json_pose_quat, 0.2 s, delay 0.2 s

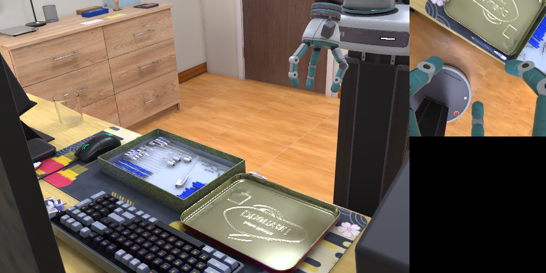R 386 31 229, 39 4 -92, 5 -100 -2, 70, tips 0 -47 123, 34 20 123, -34 20 123. Camera 1137 428 538, -65 -61 -45, -66 75 -8
{"arm": {"position": [0.386, 0.031, 0.229], "rotation": [0.013, -0.979, -0.025, -0.202], "gripper": 0.070, "thumb": [0.000, -0.047, 0.123], "index": [0.034, 0.020, 0.123], "middle": [-0.034, 0.020, 0.123]}}

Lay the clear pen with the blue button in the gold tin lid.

{"arm": {"position": [0.409, 0.011, 0.169], "rotation": [0.034, -0.966, 0.125, -0.223], "gripper": 0.036, "thumb": [0.000, -0.030, 0.123], "index": [0.017, 0.010, 0.123], "middle": [-0.017, 0.010, 0.123]}}
